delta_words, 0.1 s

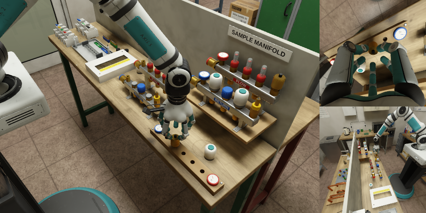R 45 660 590, 0 100 0, 67 0 74, 43, tips 0 -30 147, 28 -9 146, 18 23 147, -17 23 146, -28 -9 146. Base. Camera 768, -1 68 74, 100 2 0

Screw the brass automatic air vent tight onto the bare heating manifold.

R down 14 away 1 tipaway 0 open 1t500500500i500500500m500500500r500500500l500500500 B500500500
